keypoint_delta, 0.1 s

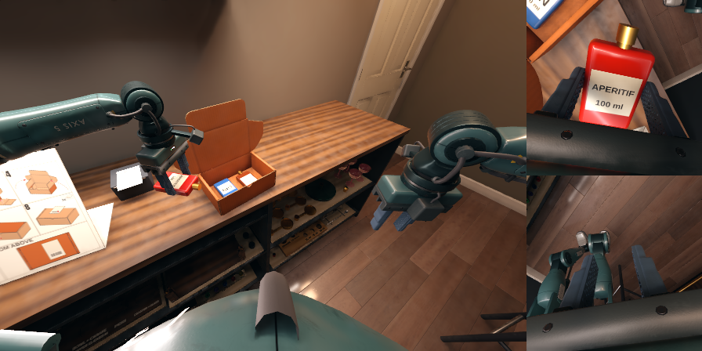R 267 335 219, 0 100 1, 100 0 -5, 40. L -226 334 349, 2 100 0, -22 1 -98, 64. Base. Head 3 42. Camera 1422, 0 67 74, 100 0 0

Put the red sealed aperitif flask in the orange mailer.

R500500500500500500500501500 L501499500500500504498501496 B516465550 E500499
